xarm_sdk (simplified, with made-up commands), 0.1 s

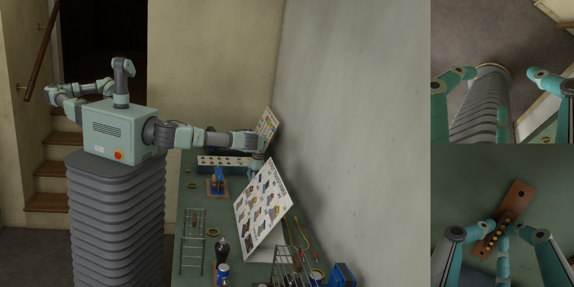R 562 -447 869, 0 0 -100, -59 81 0, 13, tips 0 -20 147, 8 7 145, -10 8 144. L 398 401 1050, 1 0 -100, 100 0 1, 81, tips 0 48 146, 42 -25 146, -42 -24 147. Base. Camera -1159 -1000 1779, 84 39 -36, 45 -89 8
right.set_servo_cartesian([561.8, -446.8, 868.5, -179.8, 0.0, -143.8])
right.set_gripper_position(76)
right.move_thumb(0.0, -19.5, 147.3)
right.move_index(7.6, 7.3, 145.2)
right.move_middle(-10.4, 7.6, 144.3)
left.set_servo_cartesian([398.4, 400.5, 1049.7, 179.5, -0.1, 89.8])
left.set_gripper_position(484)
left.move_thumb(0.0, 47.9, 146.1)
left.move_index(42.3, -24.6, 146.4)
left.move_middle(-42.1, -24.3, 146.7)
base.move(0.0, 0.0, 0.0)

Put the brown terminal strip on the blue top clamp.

right.set_servo_cartesian([560.4, -445.8, 872.4, -180.0, 0.0, -143.8])
right.set_gripper_position(0)
right.move_thumb(0.0, -11.1, 143.2)
right.move_index(3.3, 1.9, 142.1)
right.move_middle(-7.2, 4.0, 142.2)
left.set_servo_cartesian([398.6, 400.6, 1049.6, 179.5, 0.0, 89.8])
left.set_gripper_position(481)
left.move_thumb(0.0, 47.8, 146.1)
left.move_index(42.0, -24.4, 146.4)
left.move_middle(-41.8, -24.0, 146.7)
base.move(0.0, 0.1, 0.0)
